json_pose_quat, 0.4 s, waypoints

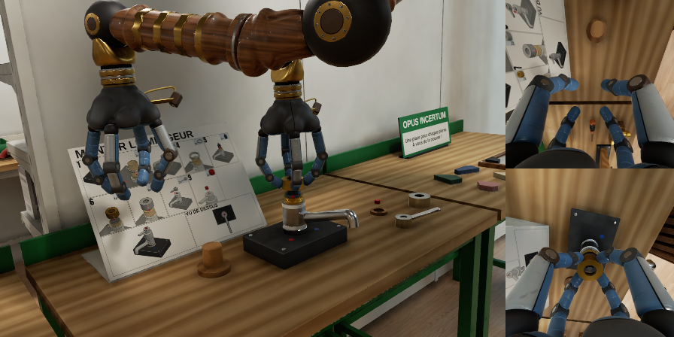R 494 54 161, 0 0 -100, -78 63 0, 42, tips 0 -30 179, 31 0 178, 0 31 178, -31 0 178. L 589 387 219, 0 0 -100, -77 -64 0, 65, tips 0 43 179, 43 0 178, 0 -42 179, -43 0 179. Base. Camera -145 758 427, 71 -66 -24, -69 -72 -7
{"right": {"position": [0.494, 0.054, 0.161], "rotation": [0.001, 0.431, -0.902, -0.001], "gripper": 0.042, "thumb": [0.000, -0.030, 0.179], "index": [0.031, 0.000, 0.178], "middle": [0.000, 0.031, 0.178], "ring": [-0.031, 0.000, 0.178]}, "left": {"position": [0.589, 0.387, 0.219], "rotation": [0.002, 0.905, -0.425, -0.001], "gripper": 0.065, "thumb": [0.000, 0.043, 0.179], "index": [0.043, 0.000, 0.178], "middle": [0.000, -0.042, 0.179], "ring": [-0.043, 0.000, 0.179]}, "base": [0.000, 0.000, 0.000]}

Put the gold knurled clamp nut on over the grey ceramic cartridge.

{"right": {"position": [0.494, 0.054, 0.155], "rotation": [0.001, 0.430, -0.903, -0.001], "gripper": 0.027, "thumb": [0.000, -0.010, 0.168], "index": [0.004, -0.001, 0.164], "middle": [0.000, 0.000, 0.162], "ring": [-0.001, 0.000, 0.162]}, "left": {"middle": [0.000, -0.043, 0.179]}}
